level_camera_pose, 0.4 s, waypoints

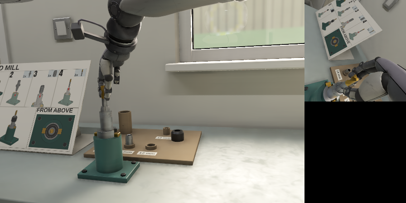R -107 73 559, -15 99 1, -31 -6 95, 18, tips 12 24 104, 20 56 106, 5 53 105, -8 36 48. Base. Camera 1051, -1 17 99, 100 4 0
R473518390485599501469494595018t500500500i500500500m500500500r500500500 B500500500

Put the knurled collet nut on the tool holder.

R479512393481598497485500599051t501483500i500516500m500519500r500499506
